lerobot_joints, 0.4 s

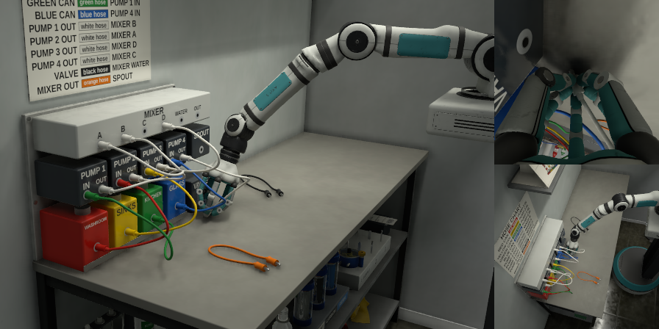R joints -22 79 57 -145 -32 27, 719 343 31, 16 38 -91, -84 54 8, 18, tips 0 -15 145, 13 -5 147, 11 14 146, -12 15 147, -13 -4 146. Torso joints 878. Base. Camera -110 1666 641, 45 -84 -29, -88 -48 3
{"j1.pos": -21.6, "j2.pos": 79.1, "j3.pos": 56.6, "j4.pos": -145.1, "j5.pos": -31.5, "j6.pos": 27.2, "grip.pos": 12, "thumb_x.pos": 0.0, "thumb_y.pos": -15.4, "thumb_z.pos": 145.0, "index_x.pos": 13.2, "index_y.pos": -4.6, "index_z.pos": 146.9, "middle_x.pos": 11.1, "middle_y.pos": 13.5, "middle_z.pos": 146.2, "ring_x.pos": -11.7, "ring_y.pos": 14.8, "ring_z.pos": 146.6, "little_x.pos": -12.9, "little_y.pos": -4.5, "little_z.pos": 146.4, "t1.pos": 878.3, "forward.pos": 0.0, "left.pos": 0.0, "turn_left.pos": 0.0}

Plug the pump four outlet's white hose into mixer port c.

{"j1.pos": -21.6, "j2.pos": 79.2, "j3.pos": 56.5, "j4.pos": -145.1, "j5.pos": -31.6, "j6.pos": 27.3, "grip.pos": 2, "thumb_x.pos": 0.0, "thumb_y.pos": -11.0, "thumb_z.pos": 143.1, "index_x.pos": -0.8, "index_y.pos": 0.4, "index_z.pos": 138.9, "middle_x.pos": 3.1, "middle_y.pos": 5.5, "middle_z.pos": 140.2, "ring_x.pos": -2.7, "ring_y.pos": 4.7, "ring_z.pos": 139.6, "little_x.pos": -1.0, "little_y.pos": -0.5, "little_z.pos": 139.6, "t1.pos": 878.3, "forward.pos": 0.1, "left.pos": -0.1, "turn_left.pos": 0.0}
